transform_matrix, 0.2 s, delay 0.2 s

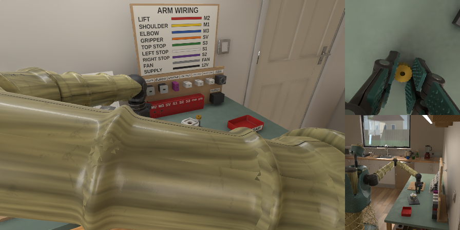R 367 -743 853, 0 0 -100, -55 83 0, 21. Camera 365 -162 1263, -20 -86 -47, -97 24 -3
matrix: -0.833 -0.553 0.002 0.367 -0.553 0.833 0.001 -0.743 -0.003 0.000 -1.000 0.853; gripper: 0.021

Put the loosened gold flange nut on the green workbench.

matrix: -0.833 -0.553 0.002 0.367 -0.553 0.833 0.003 -0.743 -0.004 0.001 -1.000 0.843; gripper: 0.032
